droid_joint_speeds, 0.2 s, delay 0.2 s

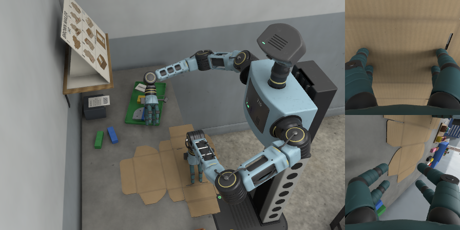R joints 42 56 -48 77 119 -70 -97, 524 -240 103, 11 79 -60, -17 61 78, 50, tips 19 -32 131, 19 34 131, -19 34 131, -19 -34 131. L joints 72 21 -100 104 68 -78 -3, 371 15 15, 1 0 -100, 0 100 0, 112, tips 18 67 131, 19 -67 131, -19 -67 131, -19 67 131. Torso joints 726. Base. Camera 624 831 1249, -13 -69 -72, -98 20 -1

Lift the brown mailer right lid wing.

[0.00, 0.00, 0.00, 0.00, 0.00, 0.00, 0.00, 0.58, 0.000, -0.012, 0.002, 0.000, 0.014, 0.002, 0.000, 0.014, 0.002, 0.000, -0.014, 0.002, 0.00, 0.00, 0.00, -0.01, 0.00, 0.00, -0.01, 0.08, 0.000, 0.000, 0.000, 0.000, 0.000, 0.000, 0.000, 0.006, 0.000, 0.000, 0.000, 0.000, 0.000, 0.000, 0.000, 0.00]
